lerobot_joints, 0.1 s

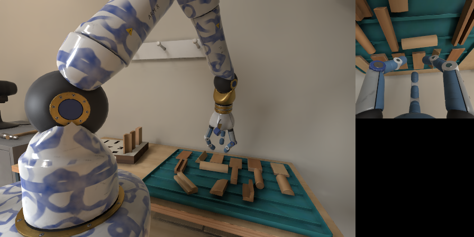R joints 38 29 14 109 10 27 -93, 531 -186 114, 33 5 -94, 50 84 22, 39, tips 0 -28 147, 24 14 147, -24 14 147. Torso joints 587. Base. Camera -145 -261 314, 93 35 -15, 35 -93 3
{"j1.pos": 38.2, "j2.pos": 29.0, "j3.pos": 13.9, "j4.pos": 109.4, "j5.pos": 9.9, "j6.pos": 26.7, "j7.pos": -92.8, "grip.pos": 28, "thumb_x.pos": 0.0, "thumb_y.pos": -28.0, "thumb_z.pos": 146.5, "index_x.pos": 23.8, "index_y.pos": 13.6, "index_z.pos": 146.6, "middle_x.pos": -23.8, "middle_y.pos": 13.8, "middle_z.pos": 146.9, "t1.pos": 586.7, "forward.pos": 0.0, "left.pos": 0.0, "turn_left.pos": 0.0}

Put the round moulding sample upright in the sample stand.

{"j1.pos": 46.2, "j2.pos": 34.5, "j3.pos": 16.4, "j4.pos": 104.1, "j5.pos": 9.8, "j6.pos": 25.1, "j7.pos": -101.7, "grip.pos": 28, "thumb_x.pos": 0.0, "thumb_y.pos": -28.1, "thumb_z.pos": 146.5, "index_x.pos": 23.9, "index_y.pos": 13.6, "index_z.pos": 146.5, "middle_x.pos": -23.9, "middle_y.pos": 13.8, "middle_z.pos": 146.8, "t1.pos": 586.7, "forward.pos": -0.1, "left.pos": 0.0, "turn_left.pos": 0.0}
